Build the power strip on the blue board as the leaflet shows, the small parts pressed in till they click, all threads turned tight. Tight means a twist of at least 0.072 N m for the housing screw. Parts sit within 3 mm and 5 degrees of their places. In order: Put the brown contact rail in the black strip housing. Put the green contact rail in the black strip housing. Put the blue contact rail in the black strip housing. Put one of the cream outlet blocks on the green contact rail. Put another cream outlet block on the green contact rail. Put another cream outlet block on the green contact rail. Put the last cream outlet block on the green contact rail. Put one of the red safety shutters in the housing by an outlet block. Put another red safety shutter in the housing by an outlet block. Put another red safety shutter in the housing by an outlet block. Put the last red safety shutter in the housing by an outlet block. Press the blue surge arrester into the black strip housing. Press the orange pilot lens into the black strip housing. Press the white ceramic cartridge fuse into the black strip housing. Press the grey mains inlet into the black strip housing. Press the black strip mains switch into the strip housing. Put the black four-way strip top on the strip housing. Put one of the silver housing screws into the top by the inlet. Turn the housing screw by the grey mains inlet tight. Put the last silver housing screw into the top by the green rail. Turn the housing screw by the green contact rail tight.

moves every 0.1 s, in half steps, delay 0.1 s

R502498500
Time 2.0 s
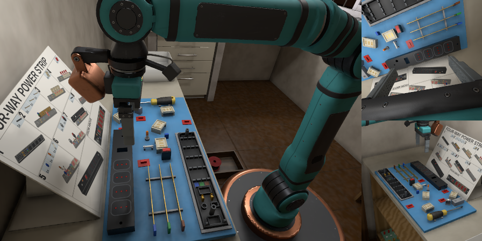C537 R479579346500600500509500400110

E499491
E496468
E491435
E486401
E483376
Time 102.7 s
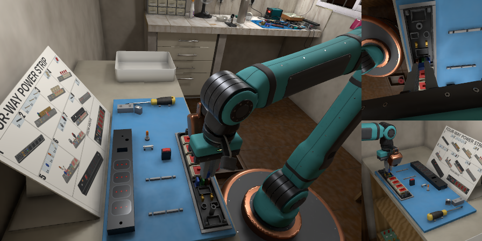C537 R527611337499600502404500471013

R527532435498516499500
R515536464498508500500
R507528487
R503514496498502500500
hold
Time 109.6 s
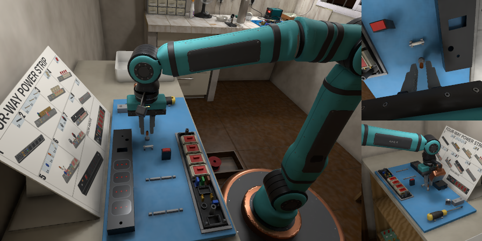C537 R482618384500600500402500480019

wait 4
R502496500
hold
hold
hold
R502498500498500500481
hold
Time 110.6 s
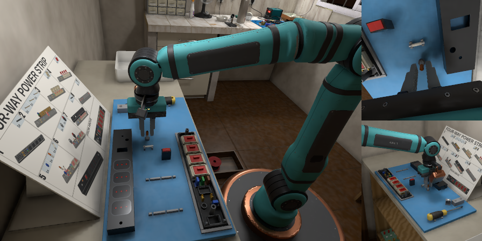C537 R482619384500600500402500480019

hold
hold
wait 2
R502478500
R505458497
R517438479
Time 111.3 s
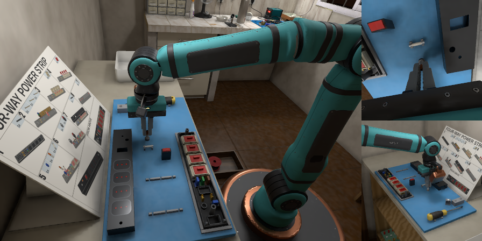C537 R482618384500600499402500480007

R533434458
R553448427
R571470402
R582488386
R587496381
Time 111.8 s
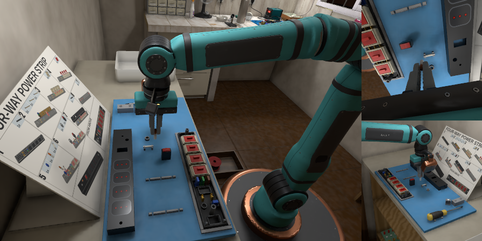C537 R491607371500600500402500480007

R587500381
R589500381
R587500381
R589500379
R587510381
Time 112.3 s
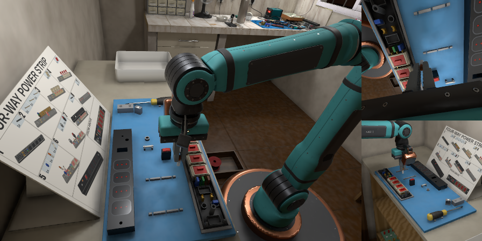C537 R510607346500600500402500480007

R584520388
R567532409
R548536434
R528526463
R513514484
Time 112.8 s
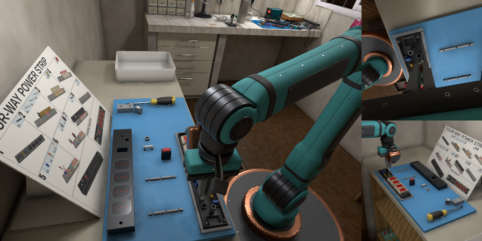C537 R524613326500600500402500480007

hold
hold
hold
R502504500
R504510501
R504514501
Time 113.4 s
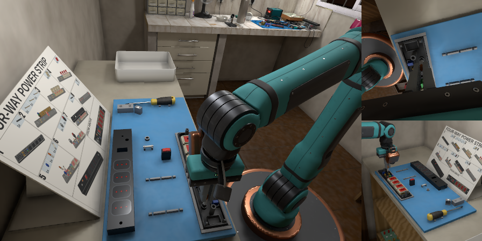C537 R525614324500600499402500480007

R502512500
R502510500
R502510500
R502508502
R502508500
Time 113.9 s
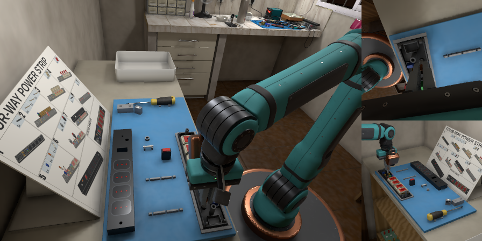C537 R525617324500600500402500480007

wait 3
R502506500
R502510500
R502514500
R502518500
hold
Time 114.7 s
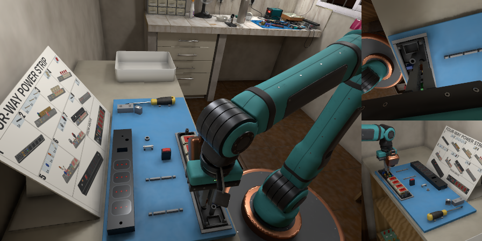C537 R525618324500600499402500480007

hold
hold
R502508500
R502500500
R502496500
R502492500
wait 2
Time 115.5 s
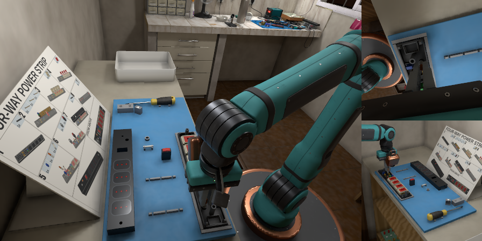C537 R525618324500600500402500480007

hold
hold
R502498500
R502500500
R502502500
R502500500500500500510
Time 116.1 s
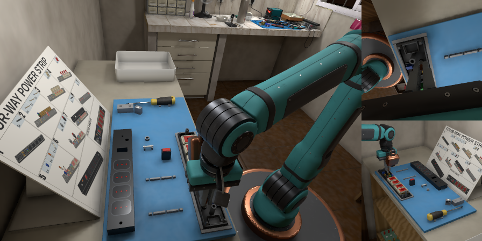C537 R525618324500600500402500480007

R502498500498500500507
hold
hold
hold
hold
R502482502
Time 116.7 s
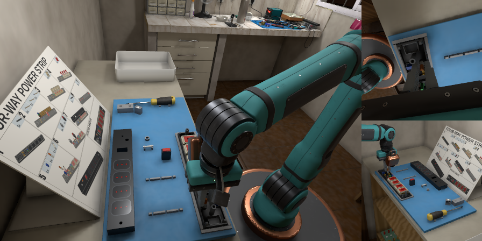C537 R525618324501600499402500480014

R500464502
R496454507
R488456518
R469472541498500500500
R448484565496500499526
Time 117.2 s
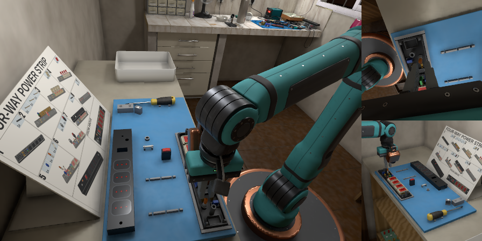C537 R524611326501600499402500480014

R429494588494500499500
R419498600492500498500
R413498607492500500500
R411498608492500500500
R413498609492500500500
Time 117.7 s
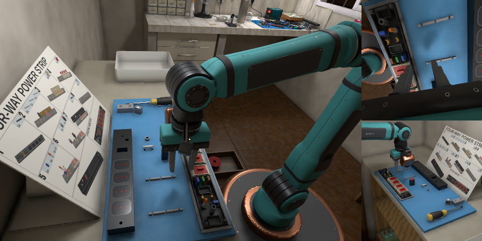C537 R508610345502600493402500480040

R413500609494500499500
R413502607494500499500
R418504602494500499500
R434514583
R453520558496500501500
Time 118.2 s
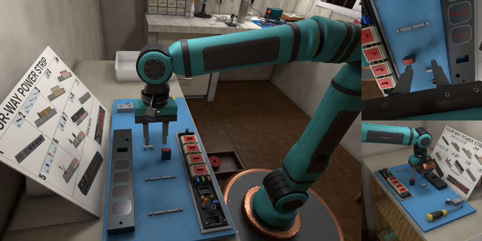C537 R489611367503599487402500480040

R475518532
hold
R499502504
hold
hold
hold
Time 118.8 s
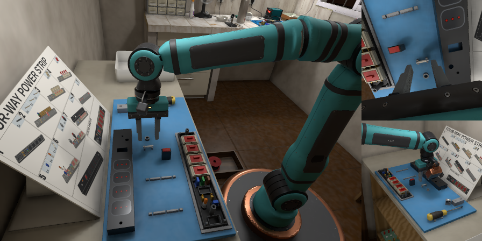C537 R485614373503599486402500480040

R500506500
R500516498
R500532498
R502542498
R502540500
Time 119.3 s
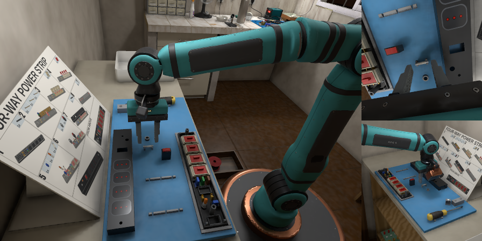C537 R484618373503599486402500480040

R502530500
R502516500
R502506500
R502500500
hold
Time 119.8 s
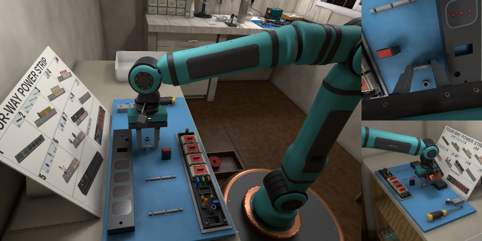C537 R484623373503599486402500480040

hold
R502498500502500500478
hold
hold
hold
hold
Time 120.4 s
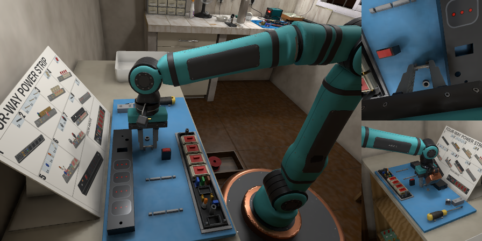C537 R485623373503599487402500480031

hold
R502478498
R505458497
R518442483
R538444465502500500500
R564460438506500501500
R587478416508500502500
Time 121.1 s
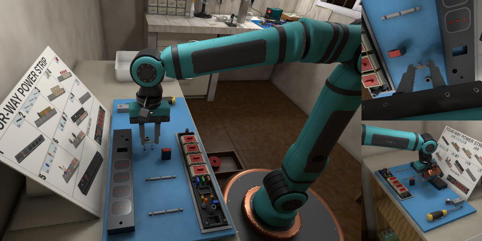C537 R487616370502599487402500480031

R600492402510500502500
R604496399508500502500
R607498397508500502500
R607500397508500500500
R607506397508500500500
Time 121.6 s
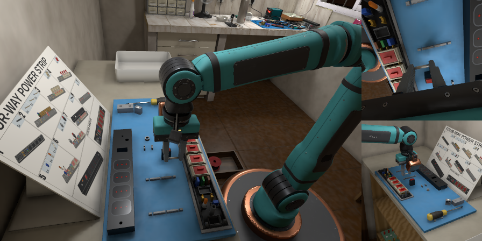C537 R507613351500600494402499480031

R599514404508500500500
R581524421506500501500
R560532443504500501500
R535526468
hold
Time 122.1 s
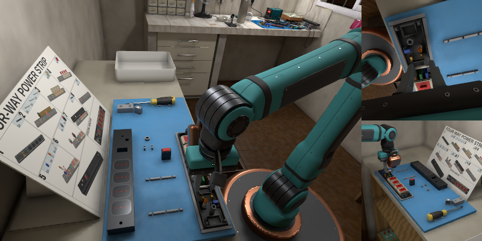C537 R526616332499600501402500480031

hold
hold
R502504500
R502510498500498500500
R502512498
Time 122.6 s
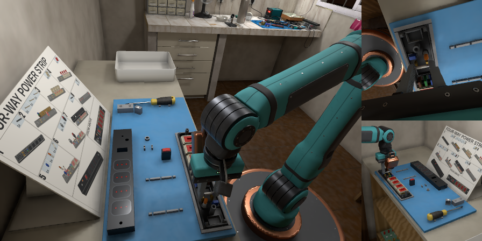C537 R527619330500600501402500480031

R502510500
R502508500
R502506500
R502506500
hold
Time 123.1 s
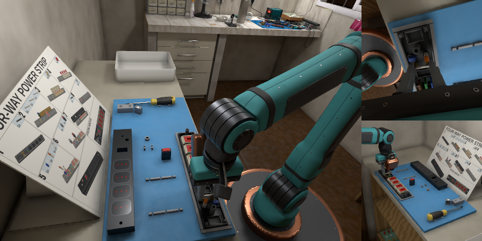C537 R527621330500600501402500480031

hold
hold
R502508500
R502512500
R502514500
R502512500
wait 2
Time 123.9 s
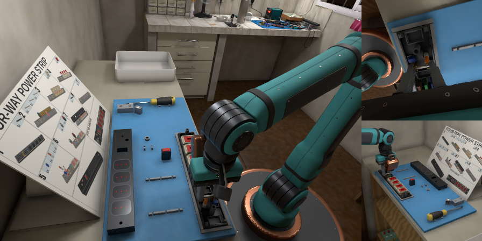C537 R528622330500600501402500479031

R502506500
R502500500
R502496500
R502492500
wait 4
R502498500
R502502500
hold
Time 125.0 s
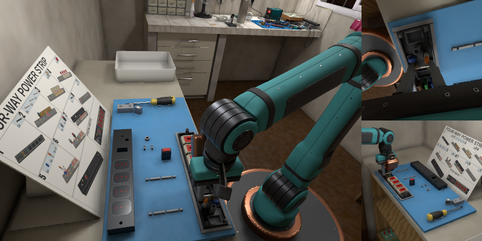C537 R528621330500600501402500480031

R502500500500500500510
R502498500500500500505
hold
hold
hold
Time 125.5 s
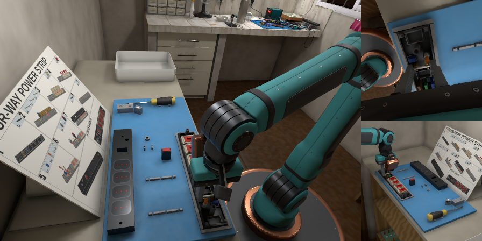C537 R528622330500600501402500479036

hold
R502480500
R499460504500498500500
R490444518500486500500
R478440538500470500500
R457456568498446500500
R441476596500426500497
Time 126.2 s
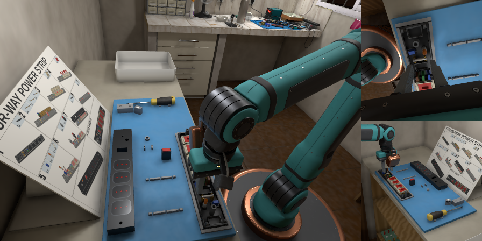C537 R526614333500600501404500473036

R430492612500412500500
R426498621502406501500
R424498622502404501500
R425498624501404501500
R425498624501404502500
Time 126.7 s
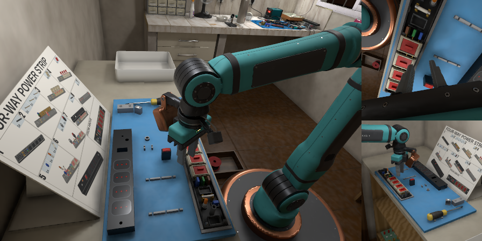C537 R511611355500600500438500422033

R424500623501404502500
R423500622501402502500
R423500622502402501500
R422498624502402502500
R422498625502404502500
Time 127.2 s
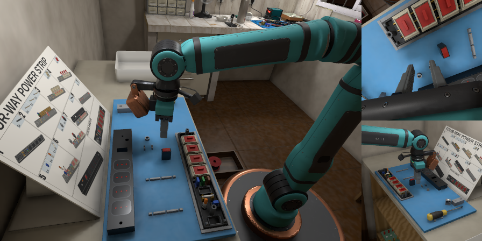C537 R495611381500600499505499400033

R423500624502404500500
R424500622502404501500
R424500621502404501500
R429502614502410501500
R443510592501428501500
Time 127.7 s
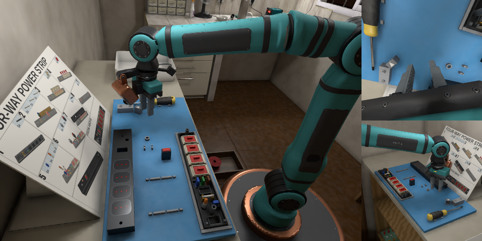C537 R478611407500600500569500428033

R460518565501448502500
R479514534501470502500
hold
R499498503502496499500
R502498499
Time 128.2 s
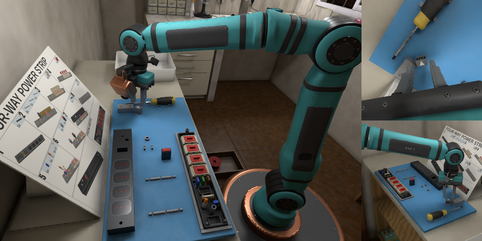C537 R469614421499600500591500458033

hold
hold
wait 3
R503496497
hold
hold
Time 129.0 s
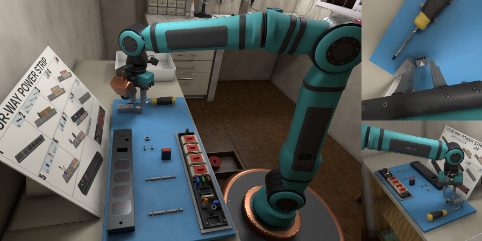C537 R469614421500600500591500458033

hold
R502498499
hold
R502504499
R502514499
R502522499
R502526499
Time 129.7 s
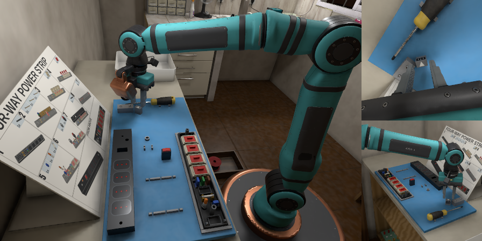C537 R469615421500600500591500458033

R502522499
R502514499
hold
hold
hold
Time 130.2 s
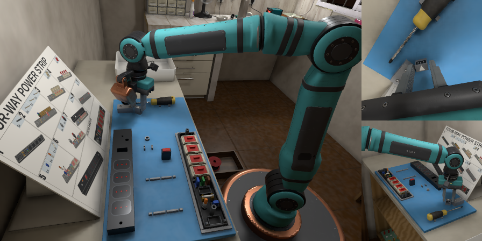C537 R469619421500600500591500458033

R501498497500500500479
hold
hold
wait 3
R507476490500506500500
R514454478500514500500
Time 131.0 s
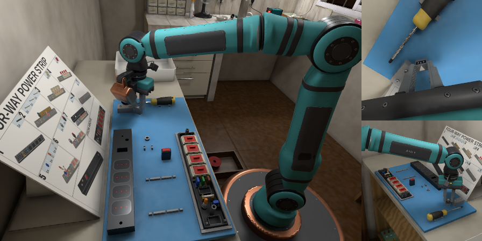C537 R469619420500600500591500458025

R533428447501536502500
R552418416501556502500
R567434388500574500500
R574462375500584500500
R577486370497588500500
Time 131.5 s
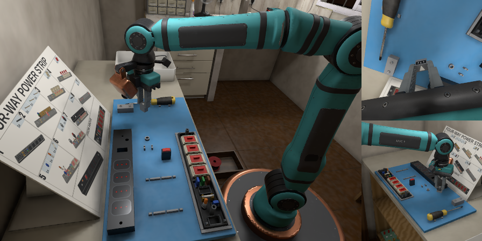C537 R478606405500600501571501429025

R578494369497590500500
R580496368497590501500
R578498367498590499500
R579500368498590499500
R579500368498590500500
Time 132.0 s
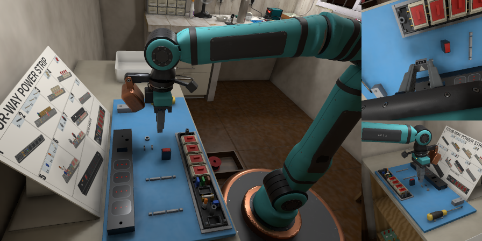C537 R494605377500600501511501401025

R578498368498590500500
R579498367498590500500
R579498367498590498500
R579500368497590499500
R579500367497590499500
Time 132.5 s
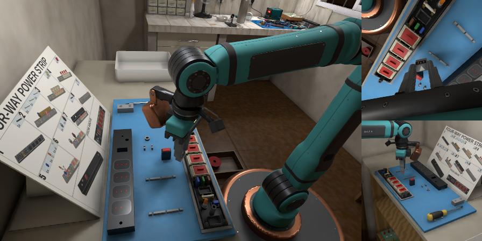C537 R511605349500600500447500415025

R577498368499590498500
R578498371499588499500
R574502377498584499500
R560518401498568499500
R543534429498548499500
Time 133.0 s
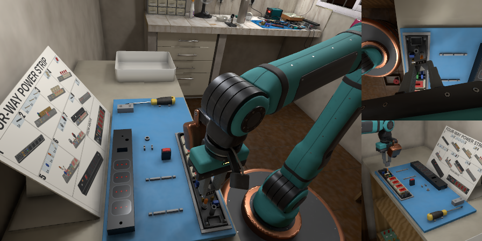C537 R527605322499600501407500464025

R523546461498526499500
R510546484
R505534497498504500500
hold
hold
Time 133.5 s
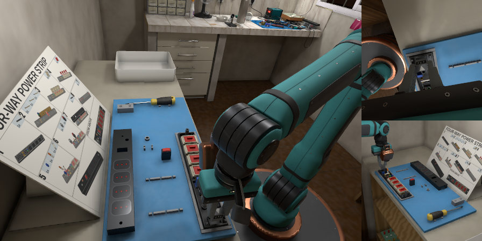C537 R531614315500600500402500480025

hold
hold
hold
hold
R499498504
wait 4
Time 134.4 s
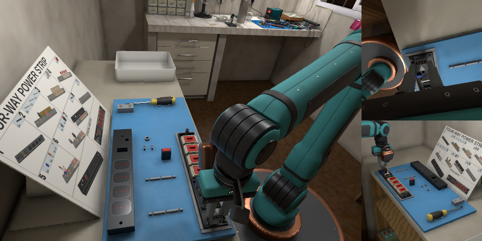C537 R530614315500600500402500480025

R504504501
R504508501
R504512501
R502510500498500500500
R502510500
R502510500
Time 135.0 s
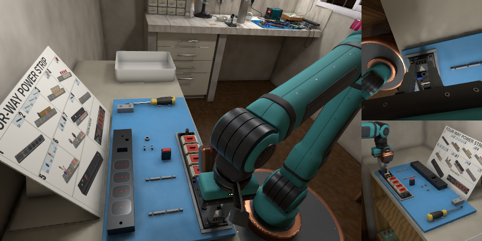C537 R531617315500600499402500480025

R502508500500500500500
R502506500
hold
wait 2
R502508502
R502516502
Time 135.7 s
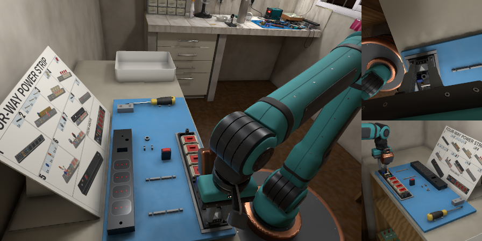C537 R531618315500600499402500480025

R502520502
R502526500
hold
hold
hold
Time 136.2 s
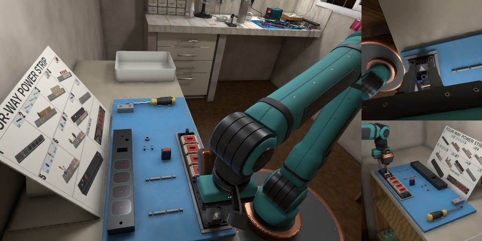C537 R531619315500600499402500480025

R502512502
R502502502
R502496502
R502492502
hold
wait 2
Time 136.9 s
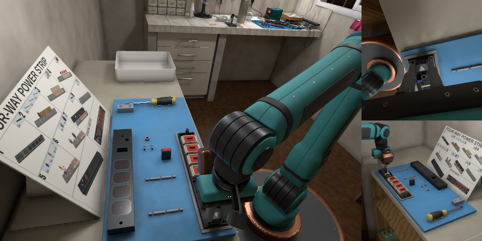C537 R531618315500600499402500480025

hold
R502498500
R502502500
hold
R502500500500500500510
R502498500500500500507
hold
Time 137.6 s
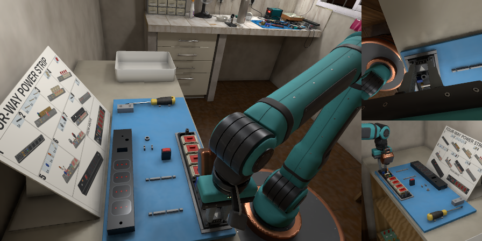C537 R531619315500600499402500480031

hold
hold
R502498502
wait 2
R502480502
R499464506
R487452524
R472454547
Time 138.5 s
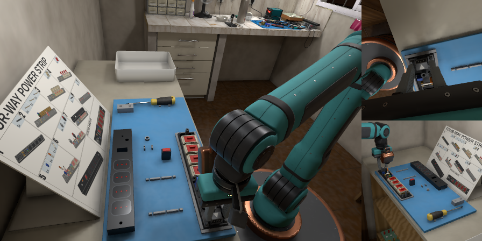C537 R531616316500600499402500480032

R452468578
R437482599500500500507
R430494612
R427498618
R427498620502500502500
